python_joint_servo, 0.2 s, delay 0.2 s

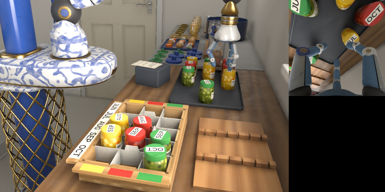R joints -21 57 -28 61 25 68 -9, 655 77 116, -1 0 -100, 100 7 -1, 58, tips 0 -37 147, 32 18 147, -32 19 147. Torso joints 582. Base. Camera 612 -1012 427, -22 89 -39, 97 24 0
arm.servo_j([-0.372, 0.989, -0.497, 1.069, 0.440, 1.187, -0.162])
arm.gripper.move(0.058)
arm.move_thumb(0.000, -0.037, 0.147)
arm.move_index(0.032, 0.018, 0.147)
arm.move_middle(-0.032, 0.019, 0.147)
torso.move(0.582)
base.move(0.000, 0.000, 0.000)

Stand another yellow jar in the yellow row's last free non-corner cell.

arm.servo_j([-0.369, 1.112, -0.477, 0.820, 0.449, 1.290, -0.044])
arm.move_index(0.032, 0.019, 0.147)
